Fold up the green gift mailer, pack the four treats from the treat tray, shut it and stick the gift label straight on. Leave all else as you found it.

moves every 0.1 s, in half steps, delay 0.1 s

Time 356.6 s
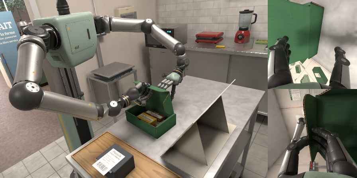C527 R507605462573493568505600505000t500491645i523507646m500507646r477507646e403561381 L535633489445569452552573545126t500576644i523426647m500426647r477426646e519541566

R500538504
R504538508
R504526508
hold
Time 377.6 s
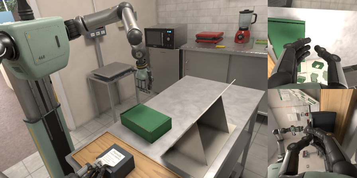C527 R449642371568510572493599493000t500494644i523496644m500507647r477498644e348573350 L508617483513598512573482566010t500515645i523487647m500487647r477487647e485512538

hold
R492494496
R488492490
R484490486
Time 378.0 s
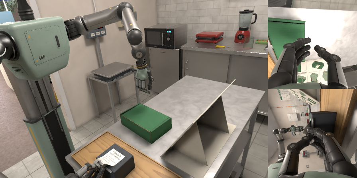C527 R449642370568510572493599492000t500494644i523495644m500506648r477497644e348573349 L508617483513598512573482567010t500515645i523487647m500487647r477487647e485512538

R484488488t500509496m500486494r500499500
R484484488498500502500
R484478488496500504500
R484474486494500506500
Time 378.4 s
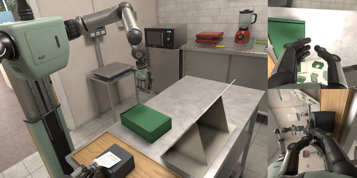C527 R445639366568512572491599491000t500494644i523495644m500506648r477496644e344568347 L508617483513598512573482566010t500515645i523487647m500487647r477487647e485512538

R484470486492500506500
R488462488490500508500
R490452492488498510500
R494446496486498514500
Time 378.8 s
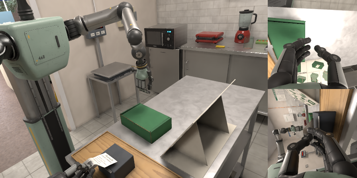C527 R442631363567522571485598484000t500494644i523495644m500506648r477496644e339557343 L508617483513598512573482566010t500515645i523487647m500487647r477487647e485512538

R494446498486500514500
R496464500490500508500i500499499m500485493r500499499
hold
hold
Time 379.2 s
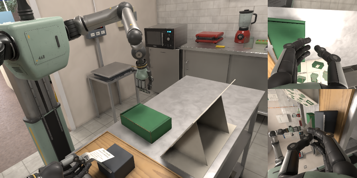C527 R442624363566531569479595477000t500494644i523495644m500506648r477496644e336549341 L508617483513598512573482566010t500515645i523487647m500487647r477487647e485512538

hold
hold
hold
R516496542498502502500 L502500502
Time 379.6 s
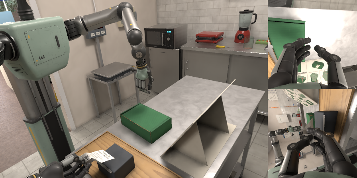C527 R442624363565531569479595477000t500494644i523494643m500506648r477495643e336549341 L508617483513598512573482566010t500515645i523487647m500487647r477487647e485512538

R537496580 L506502498
R547496598498502502500 L508504496
R547496596498502502500 L508506496
R545496594498504502500 L508504494
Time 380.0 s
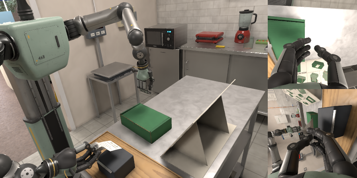C527 R451624381566533568477594476000t500494644i523494643m500506648r477495643e339552342 L510618482513598512573482567010t500515645i523487647m500487647r477487647e485513537

R543496594498504502500t500508496m500484492 L508504494
R543494594496502502500 L506504496
R545494592496502502500 L506504496
R545494592498504504500e552526508 L508502496
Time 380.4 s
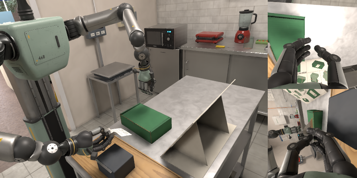C527 R461624400567535566475594475000t500494644i523494643m500506648r477495643e347557342 L511619480513598512573482567010t500515645i523487647m500487647r477487647e485514534

R543496594498504504500e558526510 L508504496
R543496594 L506504496
R543496594498502502500 L506504496
R545496594496504502500 L506502494
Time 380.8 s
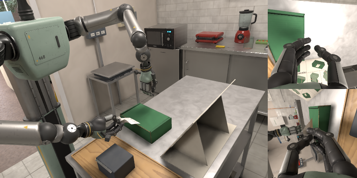C527 R471623420567538564473593474000t500494644i523494643m500506648r477495643e359563345 L513620479513598512573482566010t500515645i523487647m500487647r477487647e486515533

R545496594496504502500 L508502494
R543498592498502504500 L508502496
R547500588498502504500t500507497 L506504496
R557506582496502502500 L506504494
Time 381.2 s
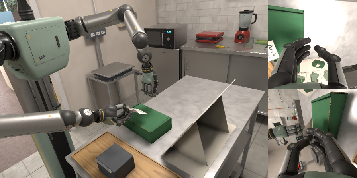C527 R481623439567541562470591473000t500494644i523494643m500506648r477495643e373571352 L515621477513598512573482567010t500515645i523487647m500487647r477487647e486516531

R561512569496500502500 L506504494
R540510540
R512502512m500483491
hold
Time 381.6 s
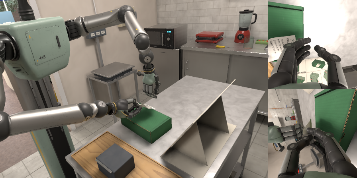C527 R490626449567542561469591471000t500494644i523494643m500506648r477495643e384574359 L517622477513598512573482566010t500515645i523487647m500487647r477487647e486517529

hold
hold
hold
R500500500
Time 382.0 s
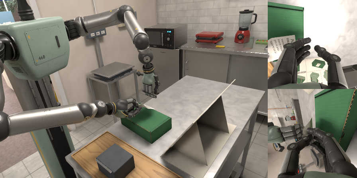C527 R489626449567542561469591471000t500493644i523494643m500506648r477495643e384574359 L516622477513598512573482566010t500515645i523487647m500487647r477487647e486517529

R500500500 L498498498
hold
hold
hold
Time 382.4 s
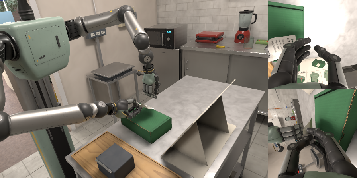C527 R490626449567542561469591471000t500493644i523494643m500506648r477495643e384574359 L516622476513598512573482567010t500515645i523487647m500487647r477487647e486517529

R514518496500502500500 L508524472500502500500
R530538492e524508520 L516548446
R524542492500502500500 L505552440500502500500
R508532494 L492540452
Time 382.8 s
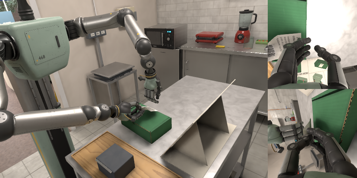C527 R494631448567542561469591472000t500493644i523494643m500506648r477495643e386575361 L519628469513598512573483566010t500515645i523487647m500487647r477487647e486521522

R496528502 L476528464
R494524504 L470518476
R494516504 L478510488
hold
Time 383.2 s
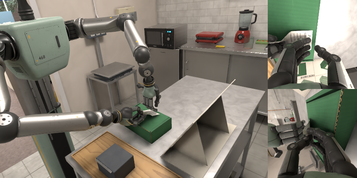C527 R494637447568542560469591472000t500493644i523494643m500506648r477495643e387578363 L514635461513598512573482566010t500515645i523487647m500487647r477487647e485526513

hold
hold
L498508502
L496516502
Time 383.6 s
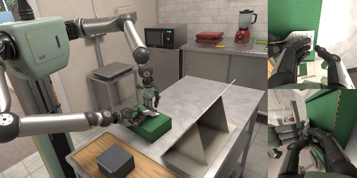C527 R494638447568542560469591472000t500493644i523494643m500506648r477495643e387578363 L514636461513598512573483566010t500515645i523487647m500487647r477487647e485527513

L496522502
L498522502
L498522500e498512484
L498520500
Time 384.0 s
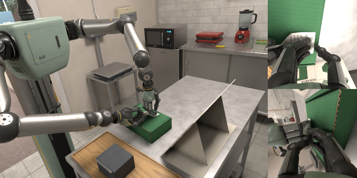C527 R494638447568542560469591472000t500493644i523494643m500506648r477495643e387578363 L514640461513598512573483566009t500515645i523488646m500488646r477489646e484530512

L498514502
L500514504r500497501
Lm500497502r500496502
Li500496502m500496502r500495502
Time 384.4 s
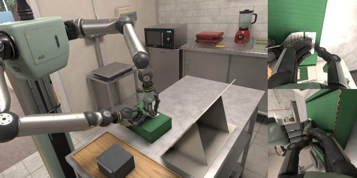C527 R494638447568542560469591472000t500493645i523494643m500506648r477495643e387578364 L514641461513599511574483566007t500515645i523490645m500490645r477490645e484530511

Lm500495503r500494503
L500510504i500495503
R500498500 L500508504m500494503r500493503
L500506504i500494503m500494503r500493503
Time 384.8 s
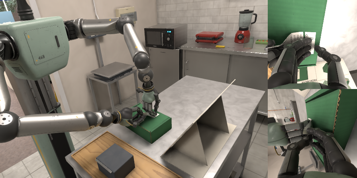C527 R494638447568542560469591472000t500493645i523494643m500506648r477495643e387578364 L514641461513598511573483566008t500515645i523489646m500489646r477490646e484530511

Lm500494503r500493503
Lr500493503
L498506502i500495502m500494502
Lr500493502
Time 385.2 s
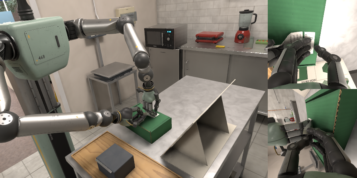C527 R494637447568542560469591472000t500493645i523494643m500506648r477495643e387578364 L514640461513598511573483566009t500515645i523488647m500488647r477488647e484529511

Li500495501r500493502
hold
hold
L496486500
L492474496
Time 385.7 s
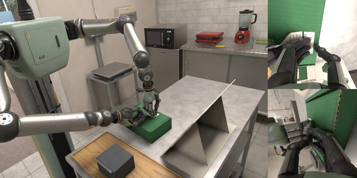C527 R494637447568542560469591472000t500493645i523494643m500506648r477495643e387578364 L514640461513598512573482566010t500515645i523486647m500487647r477487647e484529512

L484474488i500501500m500500499r500499500
L474482482i500503499m500503499r500504499
L476498484i500504499m500504499r500505498
L484516490
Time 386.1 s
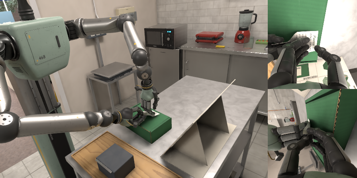C527 R494638447568542560469591472000t500493645i523494643m500506647r477495643e387578363 L511636459513598512573483566013t500515645i523485647m500484647r477483648e484527511

L492524496
L496524500
L496514502r500501500
L496506502i500499500m500499500
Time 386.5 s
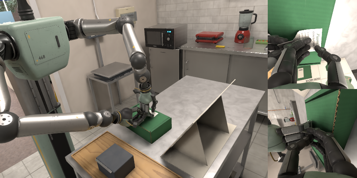C527 R494638447568543560468591472000t500493645i523494643m500506648r477497644e387578363 L510640457513598512573482566009t500515645i523488646m500488647r477487646e484530509

hold
Li500498500r500498501
Rt500509496r500497498
L496506502m500498501r500497502
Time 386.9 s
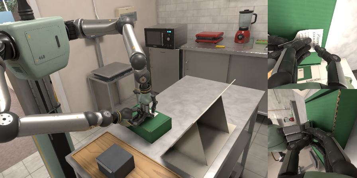C527 R494638447568543560468591472000t500493645i523494643m500506648r477497644e387578363 L510640457513598511573483566009t500515645i523489646m500488646r477489646e484530509

Li500497501
L496506502r500496502
Li500496502m500497501
Lr500495502
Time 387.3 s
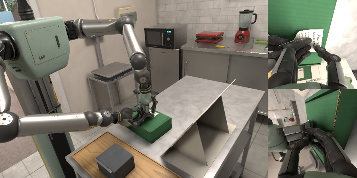C527 R494638447568543560468591472000t500493645i523494643m500506648r477497644e387578363 L510640457513599511573483566009t500515645i523489646m500488646r477489646e484530509

hold
Li500495501r500494502
Lm500496501
Rt500507497m500487494r500497499 Lr500494502
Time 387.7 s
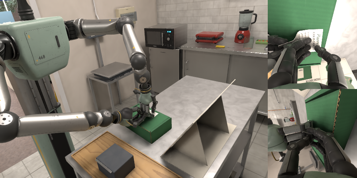C527 R494638447568542560468591472000t500493645i523494643m500506647r477497644e387578363 L510640457513599511573483566009t500515645i523488646m500488646r477489646e484530509

Rt500502499m500496498r500499499
Rt500499500m500501500r500501500 Li500495502r500493503
Ri500501500
Rt500499500i500502500m500501500r500501500 Li500495502
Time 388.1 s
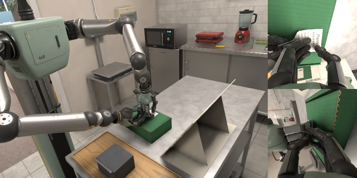C527 R494637447568542560469591472000t500492645i523495643m500508648r477498644e387578363 L510640457513598511573483566010t500515645i523487646m500487646r477488646e484530509

Rt500499500i500502500r500501500
Rt500496500i500504500m500503500r500503500 Lr500493503
Rt500492500i500512501m500506499r500511501 Lr500492503
Rt500486500i500518503m500510499r500516501
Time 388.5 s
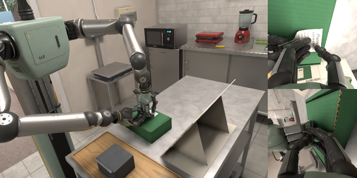C527 R494637447568542560469591472000t500491644i523498643m500509648r477500644e387578363 L510640457513598511573482566010t500515645i523487646m500487646r477488646e484530509

Rt500482500i500518503m500512498r500517502 Lm500497501
Rt500482500m500510498r500511501
Rt500481502m500510499r500505501 Li500496501r500493502
Rt500481504m500510500
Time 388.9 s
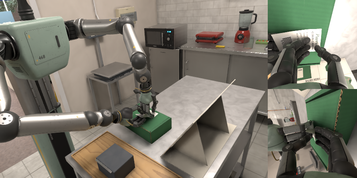C527 R494637447568543560468591472013t500485641i523516646m500516646r477517646e387578363 L510640457513599511573483566010t500515645i523485647m500487647r477486647e484530510

Rt500481504 L492508498i500498501
Rt500481504i500501500 Li500499500r500496501
Rt500481505m500509501
L490506496i500501500m500494501r500497501
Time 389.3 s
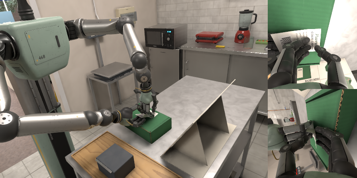C527 R494637447568543560468590471018t500481641i523517646m500516645r477518646e387578363 L510640458512599510573484566008t500515645i523484647m500489646r477485647e484530510

Rt500481506 Lm500493501
Rt500481506i500502500m500510501 L490506496i500502500r500498501
R492498496t500481506i500502501m500510502 Li500502499m500492501r500499501
R482494486m500511502 Li500502499m500491501
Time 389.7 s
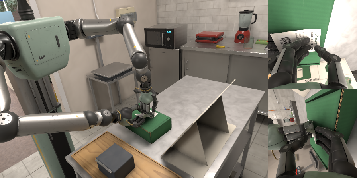C527 R493637447568543560468590471021t500479644i523517646m500517645r477518646e386578363 L510640458512599510573484566008t500515645i523485647m500489646r477484648e484530510

R472490476504500496500t500482505i500502501 Lr500500501
R464490470506500494500i500501500m500507501 Lr500501500
R454496460508500492500t500492501i500499499m500502500
R448498456510500488500t500510498m500501500 Lm500499500
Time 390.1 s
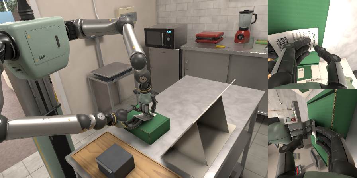C527 R486635440569538561471592475046t500462648i523519647m500526647r477518646e378577358 L509640457513599511574483566014t500515645i523487646m500483647r477486647e484530509

R454500464510506488500t500516497i500499500m500495500 L498506504m500500501
R464506474508516488500t500516497m500493499 L500506504m500500501r500499500
R476512486506526488500m500493499 L500508504m500501501r500499500
R484514492504532488500t500506499 Li500499501r500499500
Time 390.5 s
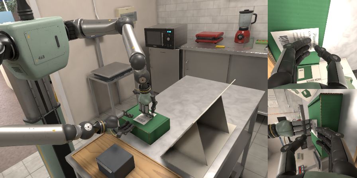C527 R478636434579528555478596483025t500477646i523518647m500520647r477518646e366580356 L509640457513599511573483566013t500515645i523488646m500485646r477487646e484530509

R486516496504534490500 Lm500501501
R488516498506536490500
R488516498506536490500 Li500498501m500501501r500499501
R486518498504536490500 Li500497501
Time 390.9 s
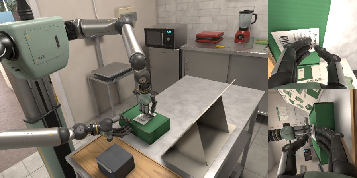C527 R476639432592520534482598492020t500480645i523518647m500518646r477518646e359590364 L509640456513599511573483566011t500515645i523489646m500486646r477487646e484530508

R486516498504536490500
R490516500504536490500
R502536510502526492500 Li500496502
R516556520500514496500
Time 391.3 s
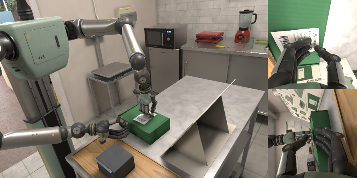C527 R474643431598513513487599498020t500480645i523518647m500518646r477518646e356599373 L509640456513599511574483566010t500515645i523488646m500487647r477487647e484530508

R528548526
R528522528 Li500496502m500500501
R518514522 Li500495502
R512512516i500506501
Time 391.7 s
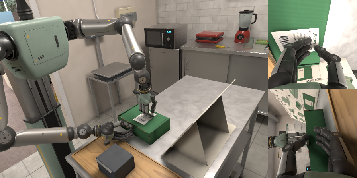C527 R479649435599513509487599497019t500480645i523512646m500517646r477517646e360605383 L509640457513598512573482566009t500515645i523489646m500488647r477487647e484530508

Ri500509501r500502501 L500508504
Ri500511501 Lm500498501
Ri500512502r500503502 L500510504m500497501
Ri500514502 L492508496i500495501r500497501
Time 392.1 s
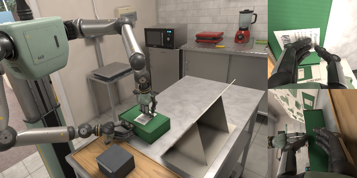C527 R480650435599514509486599496020t500480645i523512645m500518646r477517645e361605383 L509640457513598512573482566008t500515645i523488646m500489647r477488646e484531508

Ri500514502r500503502 L482508488
Ri500515501 L474508480i500494502m500496501
Ri500515501r500504502 L472506478i500494502m500495502r500495502
Ri500515501 L470506478
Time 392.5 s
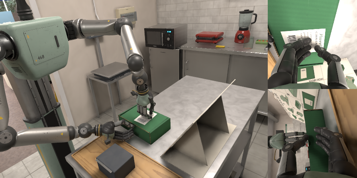C527 R480649435599514509486599496020t500480645i523515646m500518646r477517646e361605383 L505641453513598512573482566008t500515645i523488646m500489646r477489646e483531505

Ri500515501 L474506480i500494502m500494502
Ri500515501r500503502 L474506480m500494501r500495502
Ri500516502 L474506478
L474506478m500494501r500494502
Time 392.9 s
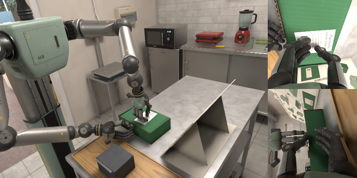C527 R480649435599514509486599496020t500480645i523517646m500518646r477518646e361605383 L499641448513598512573482566010t500515645i523487646m500487646r477488646e481532501

L474506480
L482506488
L492506496
Ri500514500
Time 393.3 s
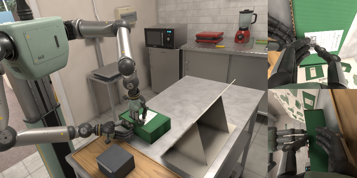C527 R480649435599514510486599496020t500480645i523518647m500518646r477518647e361605383 L496641445513598512573482566012t500515645i523486647m500486646r477488647e480533499

Lm500497502
L502500502m500498502r500494502
L500488502
L500474506
L518476526i500503499m500502499r500501499
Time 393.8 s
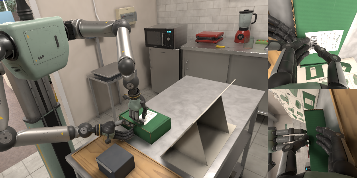C527 R480649435598515509486599496020t500480645i523519647m500518646r477519647e361605383 L495639445513598512573482566013t500515645i523483648m500484648r477483648e481531500

L538488554i500504499m500503499r500504499
L551498572
Ri500512501r500501500 L555500576m500502499r500503499
L551502570
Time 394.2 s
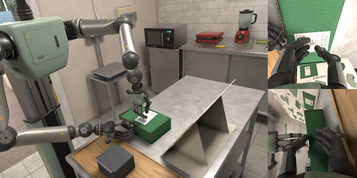C527 R480649435599515509486599496020t500480645i523519647m500518646r477519647e361605383 L502637454513598512573482566011t500515645i523486647m500486647r477485647e483529508

L543508560e510496544
L528516540e506500524
Ri500511500r500501500 L512520518
Ri500510500r500500499 L502516506
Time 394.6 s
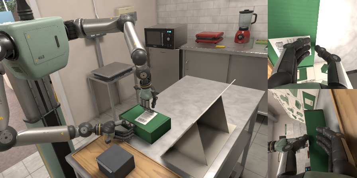C527 R480649435598515509486599495020t500480645i523520647m500518646r477519647e361605383 L511639466513598512573483566010t500515645i523486647m500487647r477487647e486529517

hold
Rr500499500
hold
Ri500510501 L500504502
L490506494
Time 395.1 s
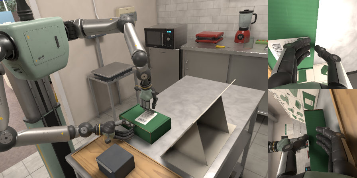C527 R480649435599515509486599496020t500480645i523519646m500518646r477519647e361605383 L511640466513598512573483566010t500515645i523487647m500487646r477487646e486530518

L478506482
L470506474i500499500
L468506472m500498501
Ri500510501 L468506474i500498501m500497501r500497502
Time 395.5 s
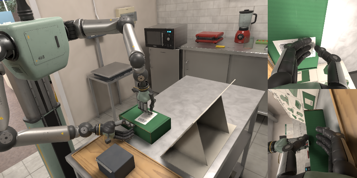C527 R480649435599515509486599496020t500480645i523519647m500518646r477518647e361605383 L506641462513598512573482566008t500515645i523489646m500489646r477489646e485531514

L468506474i500497501r500496502
Rr500499499 L468506474m500496502
Ri500509501 L466506474r500495502
L466508474i500496501m500496502r500494502
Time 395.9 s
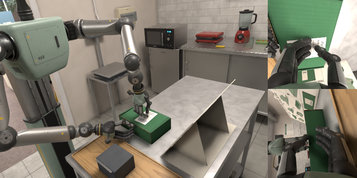C527 R481649436599515509486599496020t500480645i523519647m500518646r477518646e361605383 L500641456513598512573482566008t500515645i523488646m500489646r477489646e484532509

L466508472m500495502
L466506472i500496502
Rr500500501 L468506474m500494502r500493503
Ri500510500 L476506482m500494502
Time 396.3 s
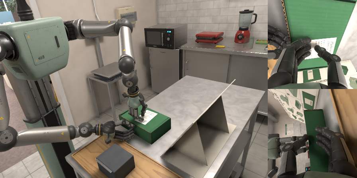C527 R481649436599514509486599496020t500480645i523518647m500518646r477518646e361605383 L493641450513598512573482566009t500515645i523488646m500488646r477488646e482533504

Lm500494502r500493503
hold
hold
R482500492t500497500i500514501m500503501r500503501 L498486500t500502500i500495501m500492502r500490502
R466486480506498496500t500494500i500519500m500506500r500507501 L498466502t500506500i500491501m500488502r500485502
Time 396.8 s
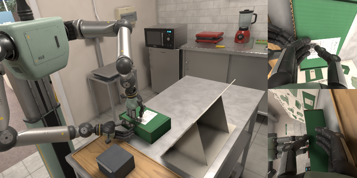C527 R480649436599514509486599496020t500480645i523517646m500518646r477518647e360605382 L492641449513598512573482566011t500515645i523486647m500486647r477487647e482532504

R458470474502492502500t500491500i500522499m500509500r500510500 L502452516t500509500i500491500m500490500r500488500
R458454484498484508500t500489500i500513499m500511500r500511500 L502448532t500511500i500491499m500493499r500493499
R462448492494476514500t500489500i500503500m500510500r500510500 L508448550t500512500i500491499m500493498r500494498e510452546
R464446498492472518500i500496501m500507500r500506500 L515448562t500513500i500490499m500491499r500493499e508440552
